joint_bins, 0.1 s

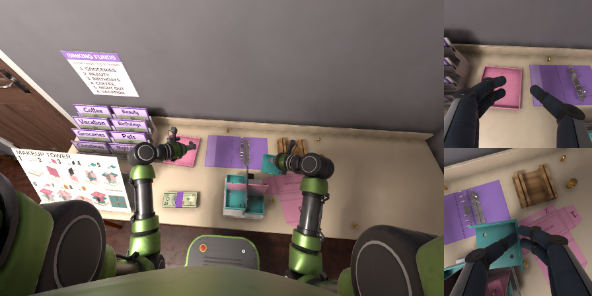R joints 8 -14 126 37 -86 90, 464 -218 175, 41 -12 -91, -21 -98 3, 0, tips 0 -8 142, 12 8 145, -12 9 145. L joints 12 -12 121 51 -82 61, 520 200 201, 70 -6 -71, -8 -100 0, 39, tips 0 29 145, 12 -28 147, -12 -28 147. Torso joints 697. Base. Camera 99 5 906, 50 4 -87, 7 -100 0

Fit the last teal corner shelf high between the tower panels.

121 122 130 127 133 127 0 128 128 128 128 128 128 128 128 128 128 128 128 128 128 128 79 128 128 128 128 128 128 128 128 128 128 128 128 128
